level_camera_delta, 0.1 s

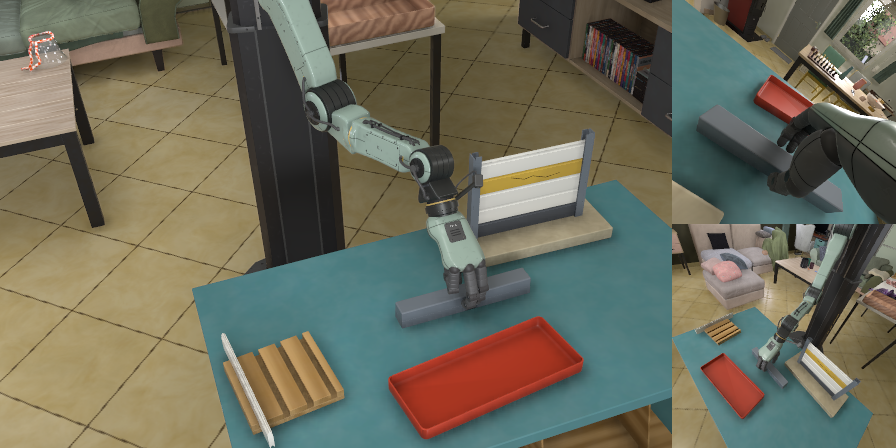R 188 1056 1147, 1 100 -1, 30 -1 -95, 46, tips 20 23 149, 30 88 150, 8 88 150, -13 49 80. Camera 1900, -4 61 79, 100 7 0

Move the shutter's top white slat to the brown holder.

R502476502500500500481t500511500i500489500m500489500r500500500
